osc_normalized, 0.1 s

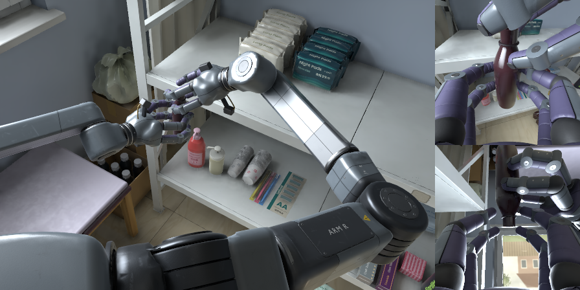R 705 -326 642, 56 57 -60, -71 71 0, 44, tips 22 -30 176, 22 33 176, -22 26 174, -22 -27 175. L 698 -327 562, 48 -84 -25, -87 -50 0, 41, tips 22 30 175, 22 -30 175, -22 -31 175, -22 31 175. Camera -98 -192 1299, 65 -21 -73, -25 -97 5

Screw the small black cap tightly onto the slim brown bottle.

[0.001, -0.001, 0.033, 0.000, 0.000, 0.000, 0.45, 0.000, 0.000, 0.000, 0.000, 0.000, 0.000, 0.000, 0.007, 0.003, 0.000, -0.006, 0.006, 0.000, 0.000, 0.000, 0.000, 0.000, 0.000, 0.65, 0.000, 0.000, 0.000, 0.000, 0.000, 0.000, 0.000, 0.000, 0.000, 0.000, 0.000, 0.000]
